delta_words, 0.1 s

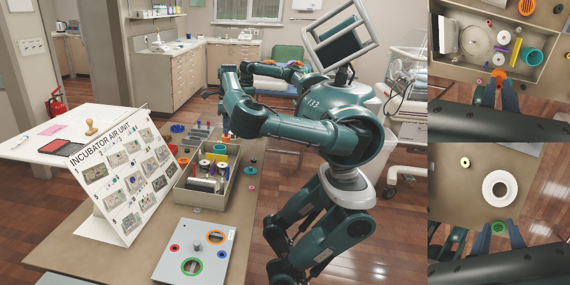R 167 474 1330, 0 100 -1, -26 1 97, 31. L 55 419 944, 1 100 0, 23 0 97, 12. Base. Camera 630, 1 45 89, 100 -2 0

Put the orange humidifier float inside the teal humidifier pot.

R right 0 tipaway 0 L left 10 down 3 away 59 tipaway 0 close 4 B500500500
